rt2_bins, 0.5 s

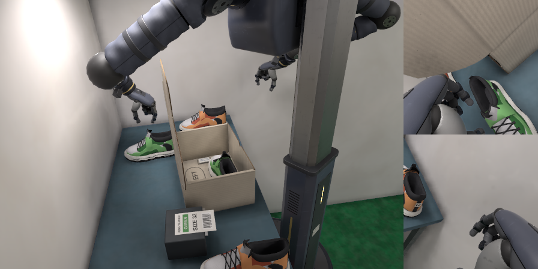R 270 -261 192, 14 0 -99, 99 0 14, 37, tips 15 11 124, 15 83 125, 6 44 74, -10 40 66, -21 39 59. L 466 250 169, 16 6 -98, 55 82 14, 25, tips 15 -19 124, 15 -74 125, 6 -44 74, -10 -40 66, -21 -39 60. Base. Camera -475 743 718, 66 -54 -53, -67 -74 -8

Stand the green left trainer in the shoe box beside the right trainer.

0 128 128 128 128 128 128 156 128 128 128 128 128 128 128 128 128 128 128 128 128 128 128 128 128 107 128 128 129 189 128 128 128 128 128 128 128 128 128 128 128 128 128 128 128 128 128 128
